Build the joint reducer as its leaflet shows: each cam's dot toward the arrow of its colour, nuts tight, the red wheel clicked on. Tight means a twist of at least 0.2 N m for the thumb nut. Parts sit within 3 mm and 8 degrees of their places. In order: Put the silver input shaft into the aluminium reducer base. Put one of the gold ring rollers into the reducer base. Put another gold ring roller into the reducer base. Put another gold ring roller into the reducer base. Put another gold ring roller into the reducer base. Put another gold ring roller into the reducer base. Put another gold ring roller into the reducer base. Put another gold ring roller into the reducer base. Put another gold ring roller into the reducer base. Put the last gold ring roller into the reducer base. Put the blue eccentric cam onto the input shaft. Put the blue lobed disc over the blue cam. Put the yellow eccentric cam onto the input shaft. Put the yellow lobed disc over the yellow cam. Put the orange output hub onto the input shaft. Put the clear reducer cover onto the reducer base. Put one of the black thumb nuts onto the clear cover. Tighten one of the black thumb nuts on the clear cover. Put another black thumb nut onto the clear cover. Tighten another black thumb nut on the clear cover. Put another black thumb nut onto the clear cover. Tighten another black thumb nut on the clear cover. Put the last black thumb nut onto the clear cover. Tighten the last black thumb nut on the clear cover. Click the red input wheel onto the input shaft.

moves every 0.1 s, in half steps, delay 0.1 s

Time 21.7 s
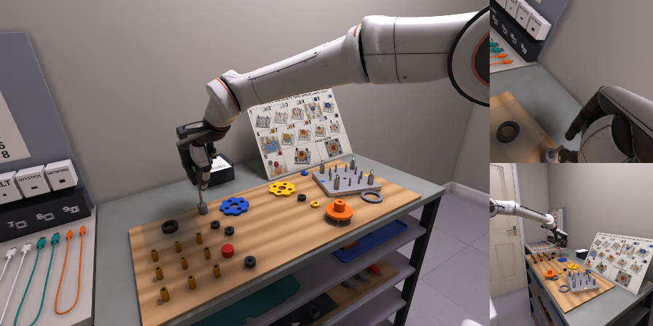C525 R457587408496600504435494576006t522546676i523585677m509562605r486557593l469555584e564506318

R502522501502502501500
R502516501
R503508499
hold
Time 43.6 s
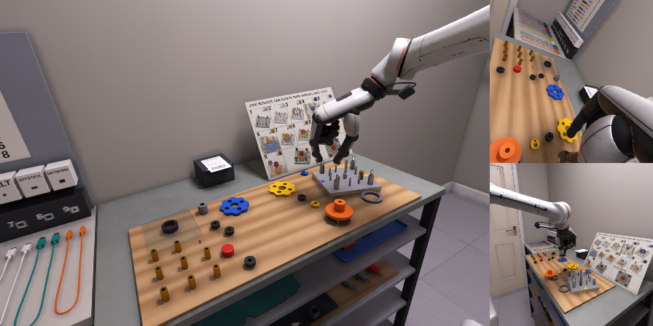C525 R546576410492600502402491517012t521543677i522591678m509561604r486557594l469557582e595497307

R405516441500470500500
R407516442500472500500m500501501l501499501
R407518442500472500500
R407520442500472500500
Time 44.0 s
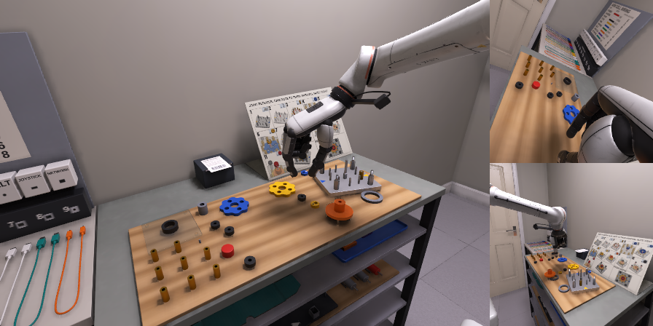C525 R525580398493600501400493495012t521543677i522590678m509562606r486557594l469556584e591497307

R409520444497472501500
R407520444497470501500
R409520444500472500500
R407522442500472500500
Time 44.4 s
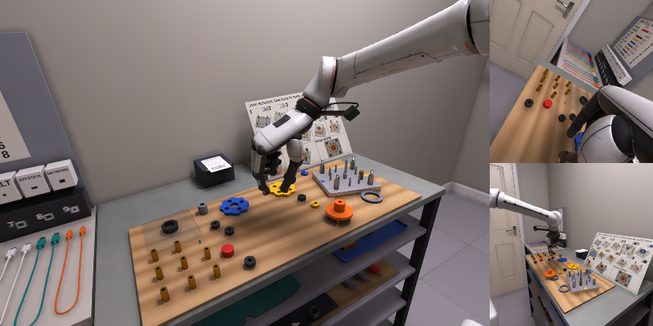C525 R505584386494600499404494474012t521543677i522590678m509562606r486557594l470555584e585499311

R409522442499472502500
R409524442499470502500
R409524442500470500500
R410526445500470500500
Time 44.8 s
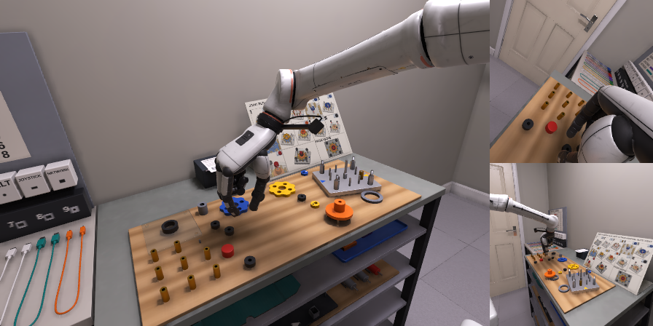C525 R485589373496600499412496454012t521543677i522590678m509562606r486557594l470555584e576502316

R421528450500472500500
R433528458499476502500
R451528468499484502500
R471528480499492502500
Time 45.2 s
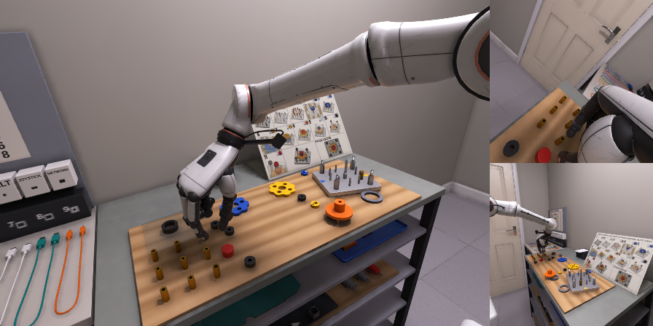C525 R469595363498600498422498437012t521543677i522590678m509562606r486557594l470555584e565507321

R487518489
R497506497
hold
hold
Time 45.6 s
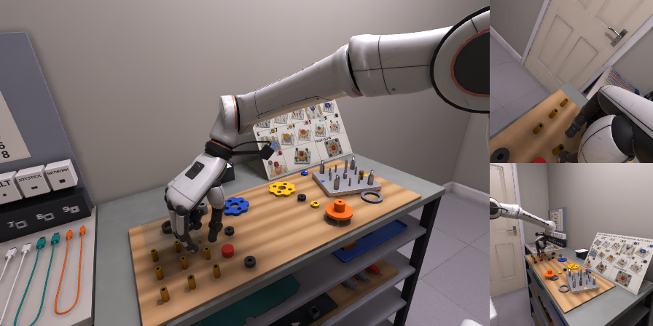C525 R466599362498600498424497436012t521543677i522590678m509562606r486557594l470555584e563508321

hold
hold
R504498501
hold
R504498501
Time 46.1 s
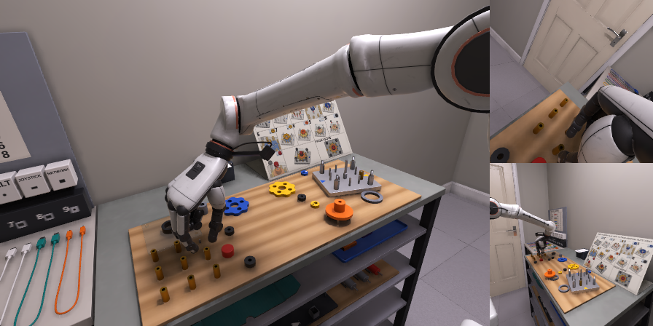C525 R466599362498600498423497436012t521543677i522590678m509562606r486557594l470555584e564508321

hold
hold
R503498499
R503502499
R503512497
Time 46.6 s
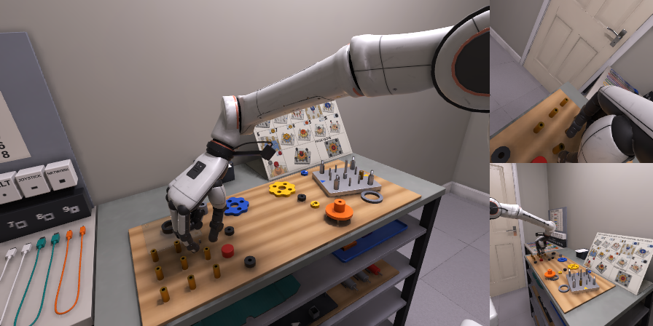C525 R466599362498600498423497436012t521543677i522590678m509562606r486557594l470555584e564508321

R501518496
R501520498
R502516501
R504512501
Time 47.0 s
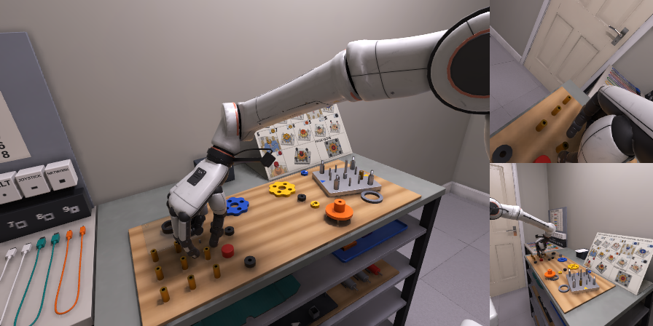C525 R466603361498600498424497436012t521543677i522590678m509562606r486557594l470555584e563508322

R503506499
R503502499
hold
hold
Rt500505500i500496500
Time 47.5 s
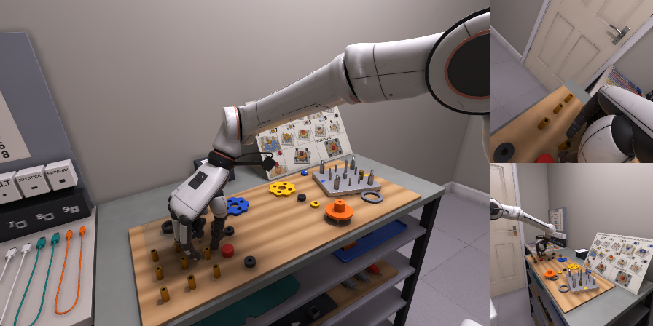C525 R466604362498600498423497436012t521543677i522590678m509562606r486557594l470555584e563508322

hold
Ri500495500
Rt500504500i500495500
Rt500504500i500495500
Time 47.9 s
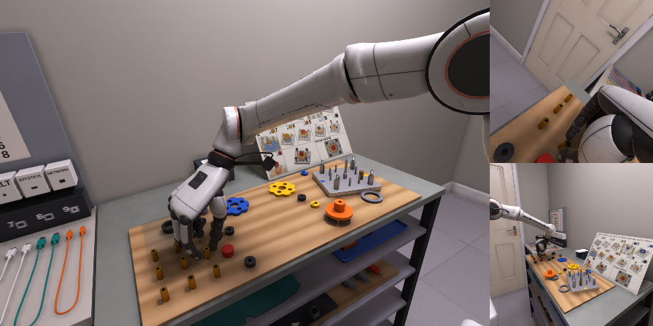C525 R466604362498600498423497436005t521548677i522585678m509562606r486557594l470555584e563508322

Rt500504500i501495500
Rt500504500i501495500
Rt500502499i500498499
Rt501507498i501494498m500500497r500501498l500500498
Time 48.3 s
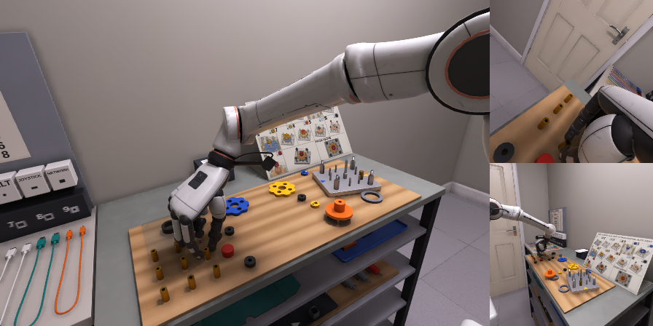C525 R466604362498600498423497436000t521550677i523582679m509562606r486557594l470555584e563508322

Rt501511496i501490496m500499495r500500496l501500496
R503490499t501512496i502488496r500500496l501501496
R501476498t501512496m500500495r500500496l501501496
R509462505500502500500m500500495r500500496l501501496
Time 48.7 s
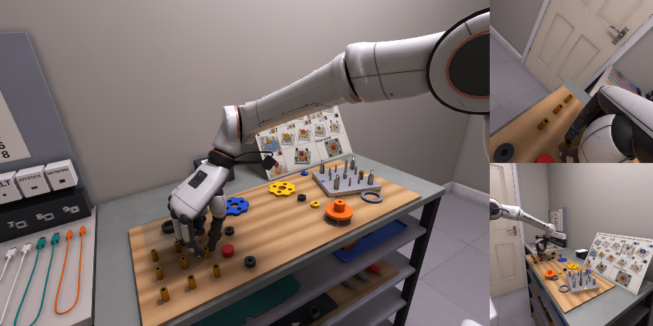C525 R466602361498600498423497436000t522552676i523581678m509561601r486557590l470556580e563508322

R522450515500508500500r500500496
R547446531500514500500m500500496r500501496l500501497
R569452547500518500500m500500496r500501496l500501497
R585462556500520500500
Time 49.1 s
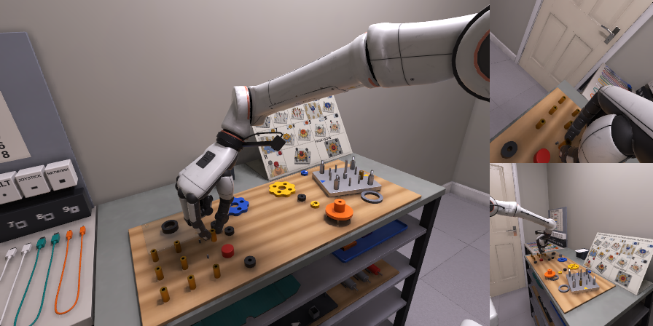C525 R476592368497600499418497443000t522552676i523581678m509562595r486558585l470558576e571504319

R588468559498522499500i502488496m500500496r500501496l500501497
R588472559498520499500m500500496
R592476562501518498500
R592478562501518498500m500501497r499502498l500501499
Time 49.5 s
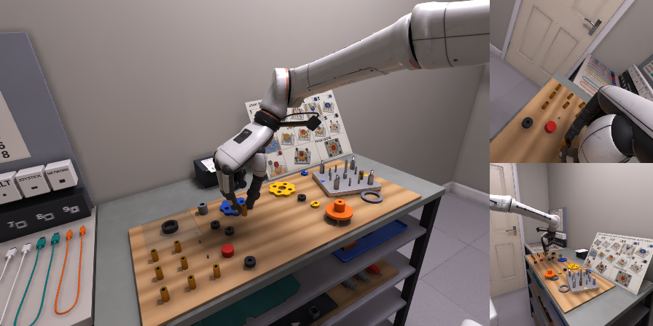C525 R494586381496600498410495457000t522552676i523581678m509562591r486558581l469559573e580501317

R594478563501518496500
R592480562499518496500
R592480562501518498500
R592484562501518498500
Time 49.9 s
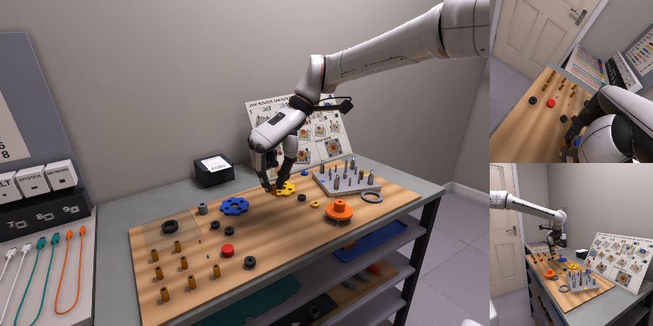C525 R514581395496600499405495470000t522552676i523581678m509563589r486560580l469560572e586500317

R594484563501518498500
R594484563499516497500
R591486564499516496500
R593488565501518496500
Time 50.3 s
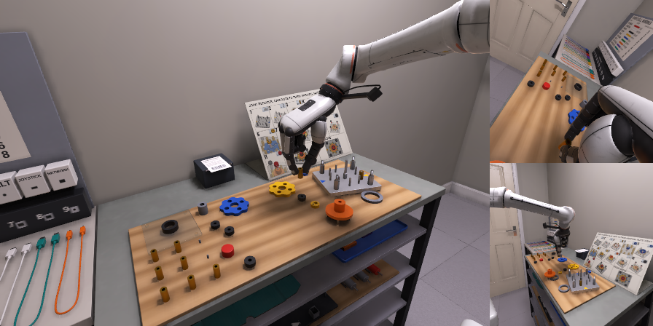C525 R534578408496600499402496482000t522552676i523581678m509563589r486560580l469560572e590501320

R594488563501518498500
R592492562501518498500
R591494564501518498500
R592498562501518498500
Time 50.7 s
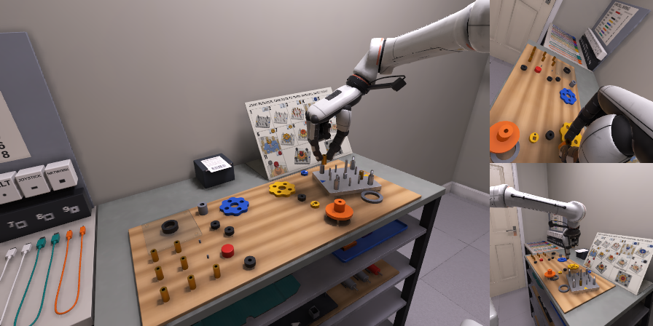C525 R554576422495600499400495496000t522552676i523581678m509563589r486560580l469560572e595503327

R594502563501518496500
R590512560501518498500
R588522561501520498500
R579536554503518499500
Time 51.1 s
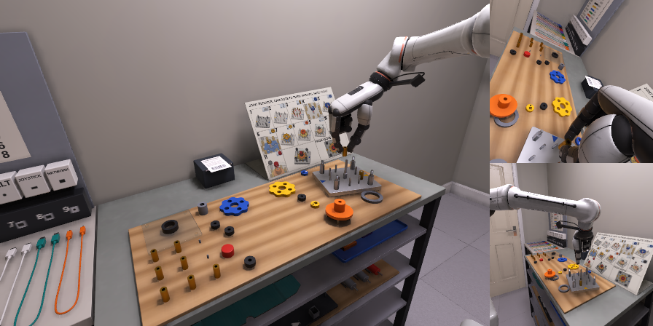C525 R574579436496600499401496511000t522552676i523581678m509563589r486560580l469560572e601508336

R561548540503514499500
R542554528
R519550514
R505536504
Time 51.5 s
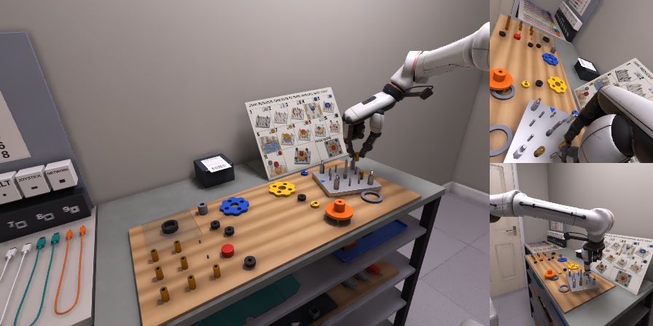C525 R584589443496600499402496517000t522552676i523581678m509563589r486560580l469560572e604512342

R501516498503502499500
hold
hold
R499498497
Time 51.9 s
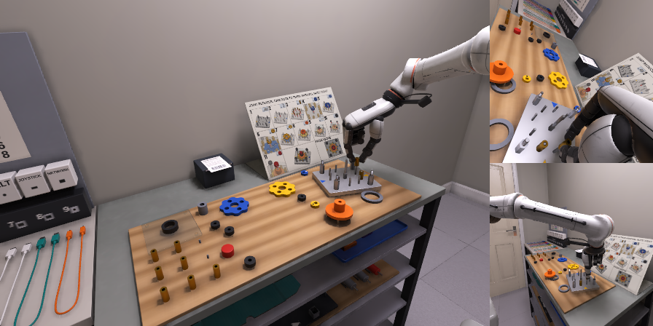C525 R584592443496600500402496518000t522552676i523581678m509563589r486560580l469560572e604512341

hold
R499498497
R497498497
hold
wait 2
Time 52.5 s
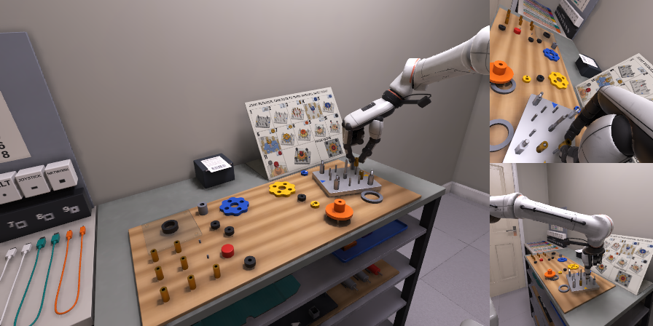C525 R584592443496600500402496518000t522552676i523581678m509563589r486560580l469560572e604512341

R501500496499500502500
R505504497497500510500
R506508500496500511500
R504512499
R499510497
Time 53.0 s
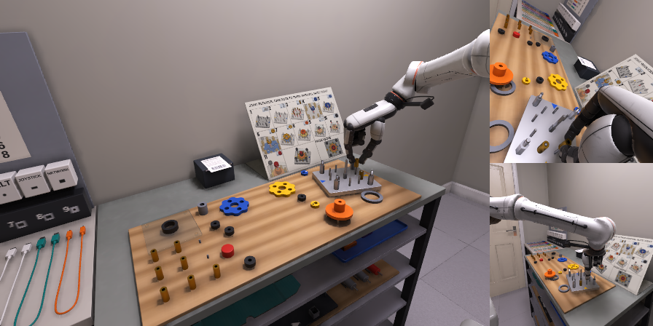C525 R584593443491600499402491518000t522552676i523581678m509563589r486560580l469560572e606513343

R499508497
R501508498
R501510498
R501510498
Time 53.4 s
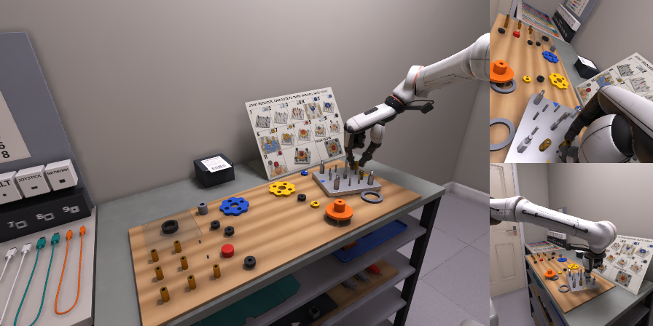C525 R584596443491600498402491518000t522552676i523581678m509563589r486560580l469560572e606513344

R499510497
R499510497
R501508498
R501508498
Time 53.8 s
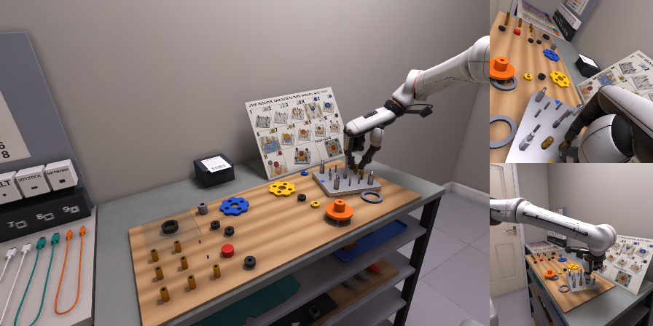C525 R584599443491600498402491518000t522552676i523581678m509563589r486560580l469560572e606514344

R501510498
R499506497
hold
hold
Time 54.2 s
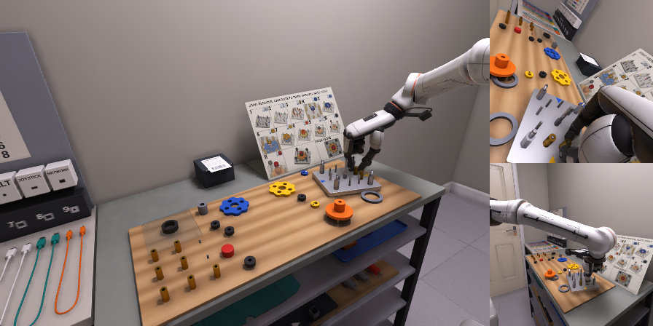C525 R584600443491600498402491518000t522552676i523581678m509563589r486560580l469560572e606514344

Rt501509498i501490497m500501500r500501499
Rt501504499i501496499r500501500
R499498497t500499500i500501500m500499500r500499500
R501494498i500501500m500499500r500499500
R501478498t500498500i500502500
R499456497t500498500i500502500
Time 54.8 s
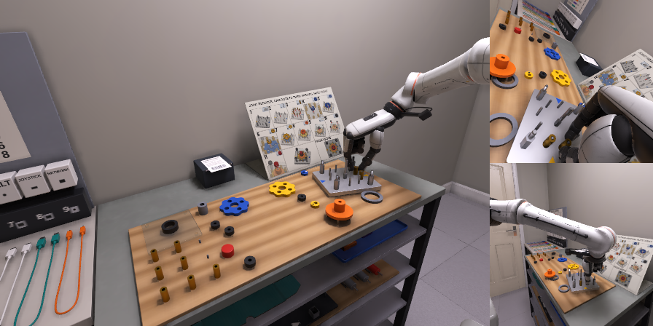C525 R584599443491600498402491518002t522550676i523583678m509563589r486559580l469560572e606514344

R494436492500502500500t500496500i499505500m500500501r500500501l500500501
R488426486500504500500t500494500i499507500m500497505r500497504l500500504
R469428471500508500500m500499510r500498508l501497507
R449432455499512497500i499503500m500499508r500499506l501497508
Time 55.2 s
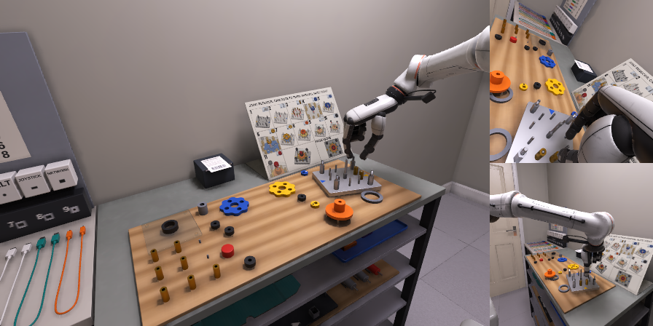C525 R581584440491600499403491521010t521544676i522589678m510561594r486557584l469559576e604509338

R434448442499514497500r500500504
R425464432501516498500m499500503r500500503
R423480430500516500500m499500503r500500503l501500502
R421488431500514500500m499500503r500500503l501500502
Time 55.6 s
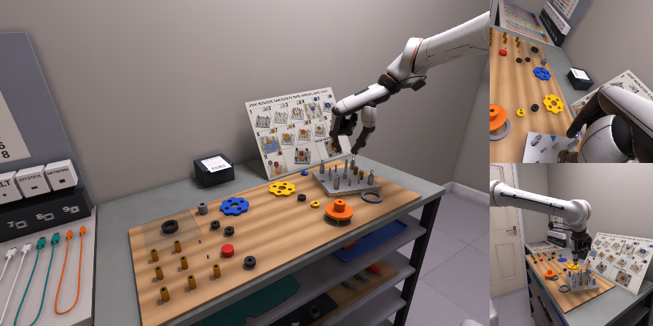C525 R565576427492600500406493533011t521543676i522590678m509561600r486557589l469556582e598500319

R421496431500514500500m500500503r500500503l501500502
R422502429500512500500m500500503r500500503l500499502
R423504430500512500500m500500503r500500503
R421508431500512500500m500501503
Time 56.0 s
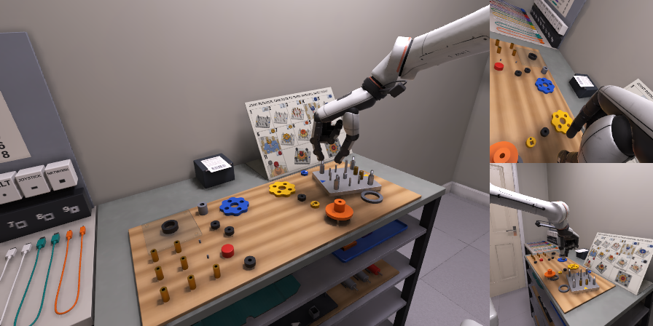C525 R548577412494600500410494542011t521543676i522590678m509561603r486557593l469556584e595496301

R419510431500512500500l501500500
R421512431500514500500
R425512432500512500500
R422514429502512501500
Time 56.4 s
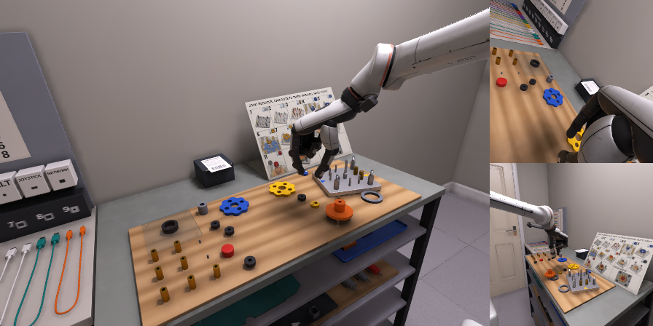C525 R530580397495600500414496551012t521543676i522590678m509562605r486557594l470556584e597496288

R423516432501512503500
R423516432499512502500
R424516434500512500500
R423518432500512500500
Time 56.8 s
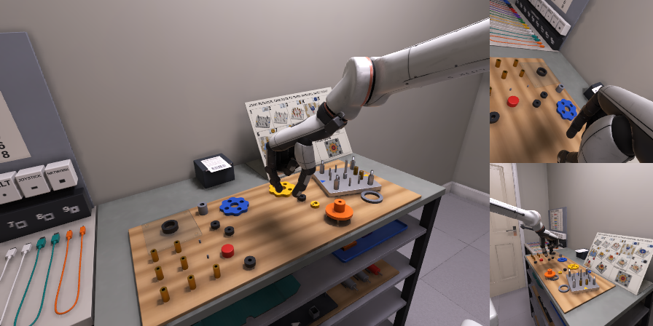C525 R513583382496600501420496559012t521543676i522590678m509562605r486557594l470556584e602496283

R423518432500512500500
R421518431500512500500
R424520434499512502500
R426520435499512502500
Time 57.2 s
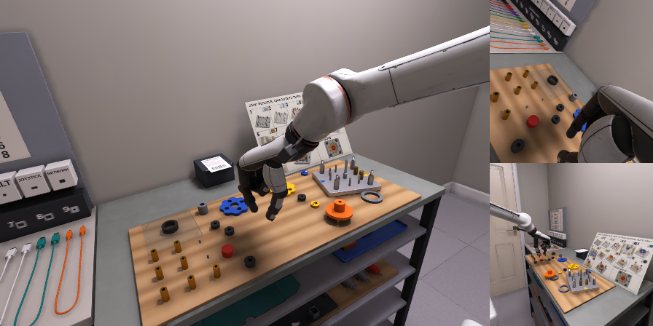C525 R496588367497600502426497567012t521543676i522590678m509562605r486557594l470556584e603496285

R427520437500514500500
R424524434500514500500
R432526441499512502500
R444524451499512502500
